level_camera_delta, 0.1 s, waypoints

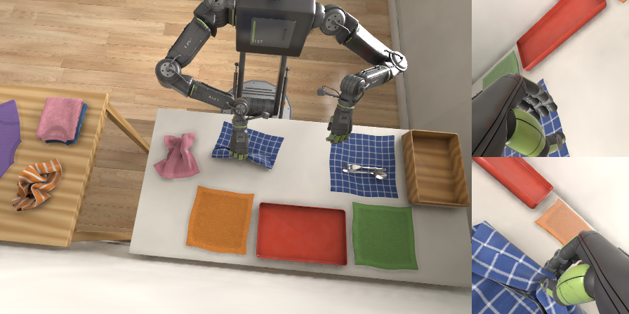R 33 1080 337, 0 98 -22, 0 -22 -98, 0, tips 15 41 123, 21 54 126, 4 53 125, -13 47 122, -28 49 109. L 387 994 404, 1 100 0, 10 0 99, 30, tips 15 -24 124, 21 -69 125, 4 -70 125, -12 -70 122, -28 -72 109. Base. Camera 1125, 0 96 29, 100 0 0

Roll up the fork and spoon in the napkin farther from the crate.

R500498503494500500500t502514495i500488496m500496498r500500500l500500500 L499500499500500500499t500501500i500499500m500499500r500500500l500500500 B501499500
